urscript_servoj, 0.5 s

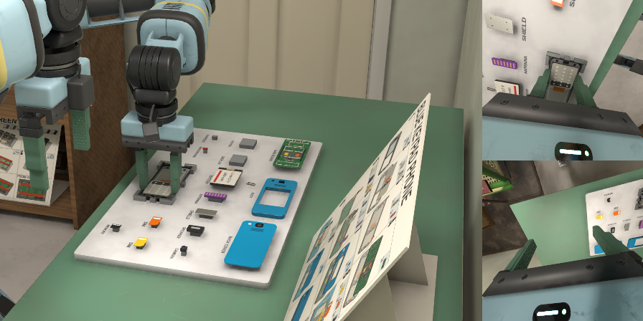R joints 150 48 -89 123 -63 97 -103, 387 -191 1018, 0 0 -100, 0 100 0, 110. L joints 130 36 -102 125 -90 81 -1, 402 121 830, 0 0 -100, -100 -1 0, 45. Torso joints 327. Base. Camera 832 -1027 1468, -22 87 -44, 97 25 1
servoj([2.6181, 0.8422, -1.5575, 2.1521, -1.0948, 1.7004, -1.7977]) # right
rq_move(0) # right
servoj([2.2604, 0.6230, -1.7780, 2.1788, -1.5689, 1.4051, -0.0171]) # left
rq_move(150) # left
set_torso([0.327])
set_base([0.000, 0.000, 0.0000])

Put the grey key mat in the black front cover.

servoj([2.2668, 0.6238, -1.7709, 2.1794, -1.5576, 1.4112, -0.0178]) # left
rq_move(131) # left
